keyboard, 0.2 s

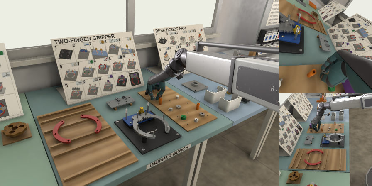R 95 494 875, -1 100 -1, -99 0 12, 8, tips 15 36 122, 24 59 122, 6 58 123, -9 31 78, -18 32 70. Base. Camera 510, 2 48 88, 100 -5 0

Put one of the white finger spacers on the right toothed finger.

> x8 thumb 1 9 -3 index -1 -4 -1 middle 0 -4 -2 ring 0 -1 -3 little 1 -1 -4
